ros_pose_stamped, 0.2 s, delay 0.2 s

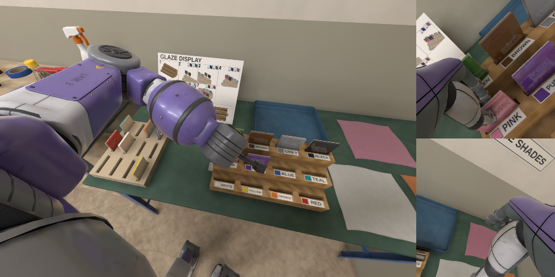R 502 -288 541, 0 0 -100, 100 0 0, 96, tips 15 -12 123, 21 106 124, 4 106 125, -13 107 122. L 398 91 133, 2 7 -100, -99 -11 -3, 5, tips 16 -35 125, 21 -56 126, 4 -53 126, -13 -50 121. Base. Head 28 52. Camera 138 35 543, 54 29 -79, 47 -88 0
right_pose: {position: {x: 0.5017, y: -0.2879, z: 0.5415}, orientation: {x: 0.707, y: 0.707, z: 0.001, w: 0.000}}
right_gripper: {position: 0.0960}
right_thumb: {thumb_x: 0.0149, thumb_y: -0.0120, thumb_z: 0.1231}
right_index: {index_x: 0.0211, index_y: 0.1056, index_z: 0.1242}
right_middle: {middle_x: 0.0039, middle_y: 0.1063, middle_z: 0.1253}
right_ring: {ring_x: -0.0126, ring_y: 0.1067, ring_z: 0.1216}
left_pose: {position: {x: 0.3984, y: 0.0911, z: 0.1326}, orientation: {x: -0.746, y: 0.665, z: 0.016, w: 0.036}}
left_gripper: {position: 0.0047}
left_thumb: {thumb_x: 0.0160, thumb_y: -0.0347, thumb_z: 0.1251}
left_index: {index_x: 0.0211, index_y: -0.0557, index_z: 0.1256}
left_middle: {middle_x: 0.0044, middle_y: -0.0531, middle_z: 0.1255}
left_ring: {ring_x: -0.0127, ring_y: -0.0503, ring_z: 0.1214}
base: {forward: 0.0000, left: 0.0000, turn_left: 0.000}
head: {pan: 0.487, tilt: 0.908}

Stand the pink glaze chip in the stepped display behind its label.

right_pose: {position: {x: 0.5019, y: -0.2877, z: 0.5413}, orientation: {x: 0.707, y: 0.707, z: 0.001, w: 0.000}}
left_pose: {position: {x: 0.3966, y: 0.0902, z: 0.1340}, orientation: {x: -0.746, y: 0.664, z: 0.016, w: 0.036}}
left_gripper: {position: 0.0152}
left_thumb: {thumb_x: 0.0157, thumb_y: -0.0293, thumb_z: 0.1248}
left_index: {index_x: 0.0210, index_y: -0.0628, index_z: 0.1257}
left_middle: {middle_x: 0.0043, middle_y: -0.0631, middle_z: 0.1257}
left_ring: {ring_x: -0.0127, ring_y: -0.0601, ring_z: 0.1213}
base: {forward: 0.0001, left: 0.0000, turn_left: 0.000}
head: {pan: 0.485, tilt: 0.908}
